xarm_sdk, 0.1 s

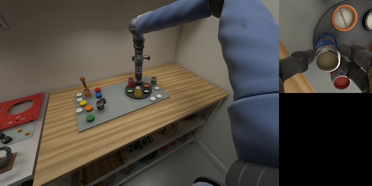R 888 -259 972, -1 1 -100, -94 34 1, 33, tips 0 -28 175, 15 29 178, -15 28 177. Base. Camera 139 -31 1433, 73 -23 -64, -30 -95 0
arm.set_servo_cartesian([888.5, -259.4, 972.0, 179.6, 0.2, -110.0])
arm.set_gripper_position(186)
arm.move_thumb(0.0, -27.6, 175.1)
arm.move_index(15.2, 28.6, 177.7)
arm.move_middle(-15.2, 27.8, 177.4)
base.move(0.0, 0.0, 0.0)

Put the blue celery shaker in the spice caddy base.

arm.set_servo_cartesian([887.8, -259.9, 962.3, 179.6, 0.2, -110.1])
arm.set_gripper_position(103)
arm.move_thumb(0.0, -5.8, 167.0)
arm.move_index(15.2, 10.5, 172.3)
arm.move_middle(-15.2, 10.8, 172.1)
